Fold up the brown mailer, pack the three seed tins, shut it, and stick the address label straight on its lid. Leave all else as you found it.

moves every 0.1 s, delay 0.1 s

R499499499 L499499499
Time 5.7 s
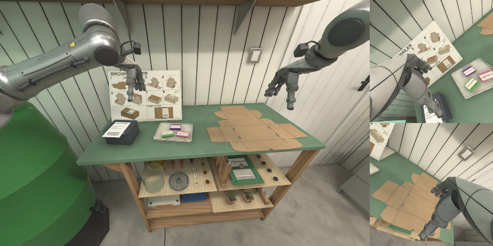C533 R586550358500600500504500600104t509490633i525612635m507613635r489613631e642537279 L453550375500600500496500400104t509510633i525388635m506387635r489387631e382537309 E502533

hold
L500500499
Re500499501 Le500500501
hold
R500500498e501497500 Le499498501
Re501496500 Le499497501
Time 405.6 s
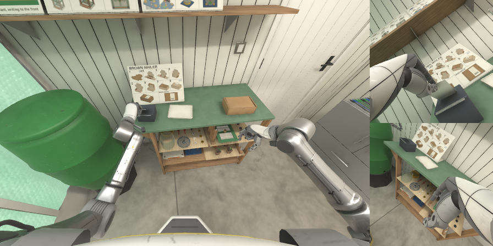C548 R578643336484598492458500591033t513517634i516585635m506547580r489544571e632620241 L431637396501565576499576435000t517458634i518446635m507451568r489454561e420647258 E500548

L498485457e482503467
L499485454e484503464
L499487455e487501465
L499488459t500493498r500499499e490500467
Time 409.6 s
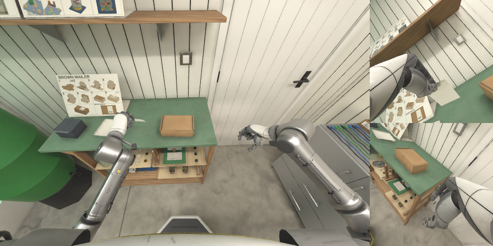C548 R577643336483598492458500591033t513517634i516585635m506547580r489544571e631620242 L431628367501564576499576436000t517457634i518445635m507451568r489453560e410648234 E500548

Lt499494498
Lt499494498
Lt499494498
Lt499494498
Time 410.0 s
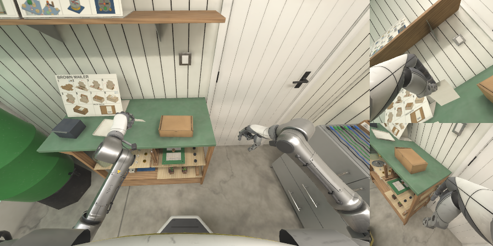C548 R578642337484598492458500591033t513517634i516585635m506547580r489544571e633620242 L431628367501564577499577436000t517457634i518445635m507451568r489453560e411648234 E500548

Lt499494498
Lt499494498
Lt499494498
Lt498494498
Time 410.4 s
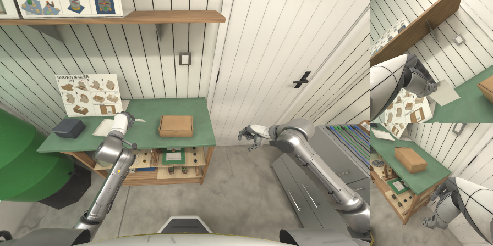C548 R578643337484598492458500591033t513517634i516585635m506547580r489544571e632620242 L431628367501564576499576436000t517457634i518445635m507451568r489453560e411648234 E500548

Lt498494498
Lt498494498
R497499502500499500500t500502500i500497500 L503500500t498494498
R491498509501497499500t501506500i500494500 L513500503t498494498
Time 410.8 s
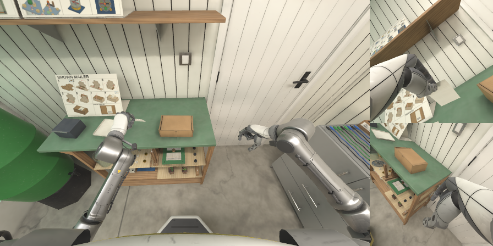C548 R577643337484598492457500590032t513517634i516584635m506547580r489544571e632620243 L432628368501564576499576436000t517457634i518445635m507451568r489453560e411648235 E500548

R483497517501494499500t501509500i500491500 L524501508t498494498
R474496526502490499500t500504500i500495500 L535502512t498494498
R468495532503487498500t500503500i500496500 L542502514t498494498e526505521
R466494535503487498500t500500499i500499500 L546502514t498494498e514500525
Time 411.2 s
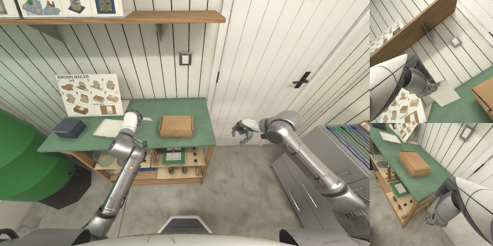C548 R567641348487599493445499583022t514524634i516577635m506547580r489544571e628620259 L446629373501564576499576436000t517457634i518445635m507451568r489453560e422651241 E500548

R464493536503487498500t501506499i501493499m500500499r500500499 L547502514t498494498e507498528
R462493536503486498500t500501500i500498500m500501500r500499500 L547501514t498494498e504496532
R463494536503486498500t500503500i500497500r500499500 L547502515t498494498e501493536
R464494537503486498500t499498501i499502501m500500501r500500501 L547502515t498494498e501491539
